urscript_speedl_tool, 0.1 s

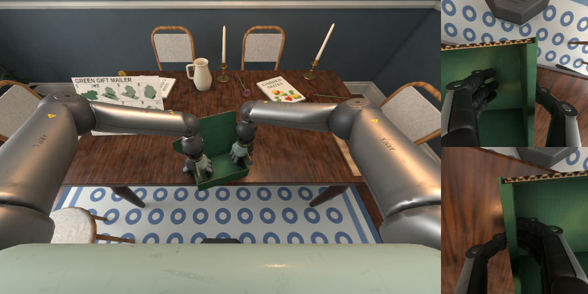R 99 712 419, 0 100 0, -95 0 -32, 4, tips 0 -11 142, 23 11 145, 0 10 145, -23 11 145. L -99 706 345, -1 100 0, -99 -1 -17, 55, tips 0 37 145, 23 -41 147, 0 -35 147, -23 -40 147. Base. Head 0 55. Camera 1498, 0 82 57, 100 0 0

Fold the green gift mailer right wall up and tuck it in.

speedl(in_tool([0.001, -0.005, -0.008, 0.00, 0.00, 0.00]), a=5) # right
rq_move(255) # right
set_thumb([0.000, -0.011, 0.006]) # right
set_index([0.000, 0.000, 0.000]) # right
set_middle([0.000, 0.013, 0.008]) # right
set_ring([0.000, 0.013, 0.003]) # right
speedl(in_tool([0.004, 0.006, -0.060, 0.01, -0.01, -0.20]), a=5) # left
rq_move(134) # left
set_thumb([0.000, 0.000, 0.000]) # left
set_index([0.000, 0.000, 0.000]) # left
set_middle([0.000, 0.000, 0.000]) # left
set_ring([0.000, 0.000, 0.000]) # left
set_base([0.000, 0.000, 0.00])
set_head([0.00, 0.00])
